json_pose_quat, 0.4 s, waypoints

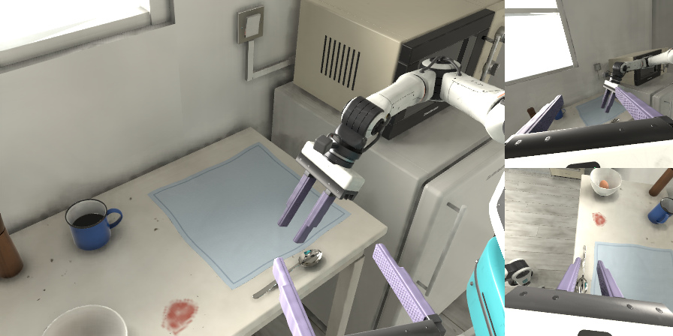R 438 -213 883, 41 32 -85, 65 -76 2, 40. L 396 55 1111, 35 -93 -7, -94 -34 -7, 128. Camera 471 470 1606, 6 -76 -64, -99 -10 3
{"right": {"position": [0.438, -0.213, 0.883], "rotation": [0.084, -0.902, -0.334, -0.260], "gripper": 0.040}, "left": {"position": [0.396, 0.055, 1.111], "rotation": [0.369, 0.586, -0.438, 0.573], "gripper": 0.128}}

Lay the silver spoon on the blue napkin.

{"right": {"position": [0.453, -0.185, 0.799], "rotation": [0.118, -0.881, -0.357, -0.288]}}
